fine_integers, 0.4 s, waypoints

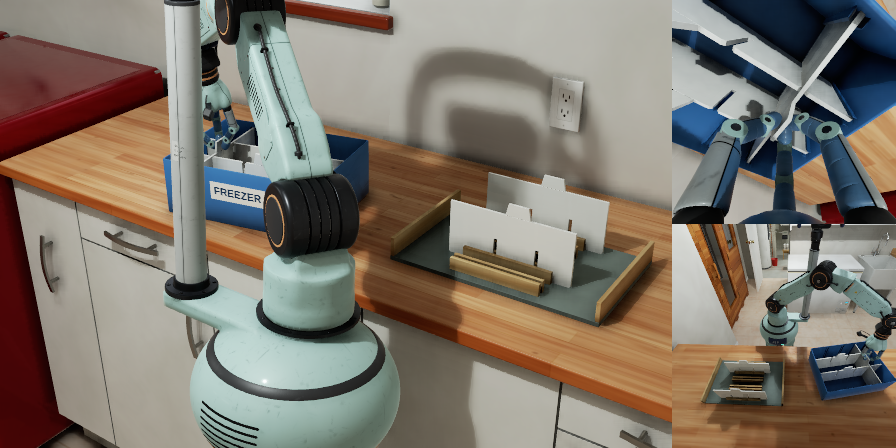R 337 527 128, 16 -1 -99, -20 98 -4, 1, tips 0 -11 147, 5 4 145, -6 4 146. Base. Camera -988 -792 882, 71 54 -46, 60 -80 -2
33713,52714,12837,-3046,29622,-410,90,0,-1127,14690,521,439,14544,-585,430,14600,0,0,0

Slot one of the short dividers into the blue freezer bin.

33703,52722,13615,-3047,29624,-412,1788,0,-2232,14648,1621,1039,14611,-1700,1029,14577,-6,-6,0
